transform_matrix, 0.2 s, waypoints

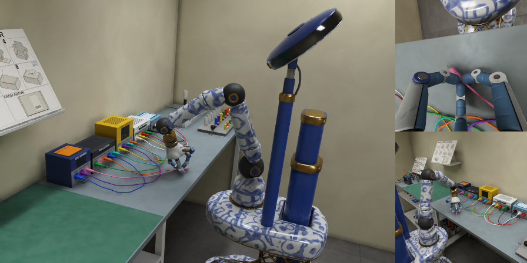R 373 23 816, -25 -36 -90, 51 74 -44, 5, tips 0 -12 131, 9 4 133, -9 5 133. Base. Camera -198 1540 1573, 30 -89 -33, -94 -34 8
matrix: -0.827 0.506 -0.245 0.373 0.562 0.743 -0.363 0.023 -0.002 -0.438 -0.899 0.816; gripper: 0.005; thumb: 0.000 -0.012 0.131; index: 0.009 0.004 0.133; middle: -0.009 0.005 0.133
base: 0.000 0.000 0.000

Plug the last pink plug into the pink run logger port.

matrix: -0.827 0.506 -0.245 0.373 0.562 0.743 -0.363 0.023 -0.002 -0.438 -0.899 0.826; gripper: 0.002; thumb: 0.000 -0.013 0.132; index: 0.005 0.003 0.130; middle: -0.006 0.003 0.130
